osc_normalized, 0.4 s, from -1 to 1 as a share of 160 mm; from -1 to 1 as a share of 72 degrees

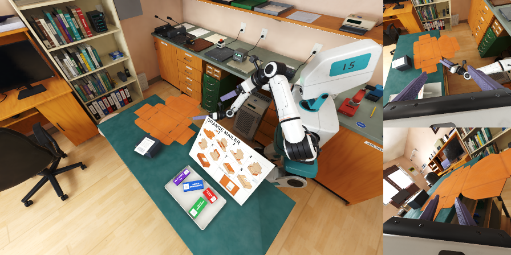R 716 87 42, 92 36 -17, 14 -69 -71, 50. L 483 144 387, 59 -26 -77, -41 -91 0, 128. Base. Camera 406 853 920, 26 -59 -77, -92 -38 -2

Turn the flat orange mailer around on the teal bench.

[-0.048, -0.250, -0.128, 0.318, -0.017, -0.293, 0.22, 0.000, 0.000, 0.000, 0.000, 0.000, 0.000, -1.00, 0.000, 0.000, 0.000]
